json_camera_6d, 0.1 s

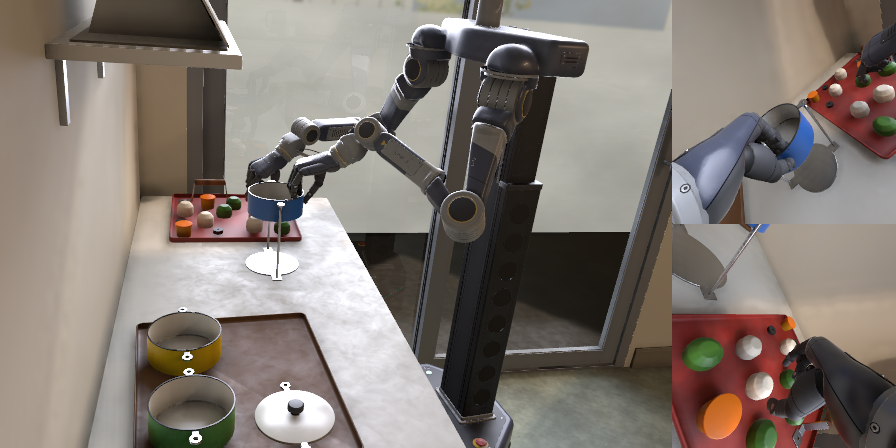R -228 -80 1826, -33 83 44, -70 9 -71, 36, tips 15 11 124, 15 82 125, 6 44 75, -10 40 66, -21 39 59. L -86 -67 1545, -29 87 39, 96 27 12, 1, tips 15 -36 125, 21 -52 126, 4 -52 124, -12 -52 121, -27 -61 109. Base. Camera 706, 9 -92 -37
{"right": {"position": [-0.228, -0.080, 1.826], "rotation": [0.630, 0.543, -0.555, -0.701, 0.090, -0.707], "gripper": 0.036, "thumb": [0.015, 0.011, 0.124], "index": [0.015, 0.082, 0.125], "middle": [0.006, 0.044, 0.075], "ring": [-0.010, 0.040, 0.066], "little": [-0.021, 0.039, 0.059]}, "left": {"position": [-0.086, -0.067, 1.545], "rotation": [0.001, -0.412, 0.911, 0.956, 0.268, 0.120], "gripper": 0.001, "thumb": [0.015, -0.036, 0.125], "index": [0.021, -0.052, 0.126], "middle": [0.004, -0.052, 0.124], "ring": [-0.012, -0.052, 0.121], "little": [-0.027, -0.061, 0.109]}, "base": [0.000, 0.000, 0.000]}

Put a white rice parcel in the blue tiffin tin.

{"right": {"position": [-0.229, -0.076, 1.827], "rotation": [0.629, 0.544, -0.555, -0.701, 0.090, -0.707], "gripper": 0.036, "thumb": [0.015, 0.012, 0.124], "index": [0.015, 0.082, 0.125], "middle": [0.006, 0.044, 0.075], "ring": [-0.010, 0.041, 0.067], "little": [-0.021, 0.039, 0.060]}, "left": {"position": [-0.086, -0.064, 1.546], "rotation": [0.001, -0.411, 0.912, 0.955, 0.272, 0.121], "gripper": 0.000, "thumb": [0.016, -0.052, 0.119], "index": [0.021, -0.047, 0.124], "middle": [0.004, -0.053, 0.125], "ring": [-0.012, -0.048, 0.120], "little": [-0.027, -0.061, 0.109]}, "base": [0.000, 0.000, 0.000]}
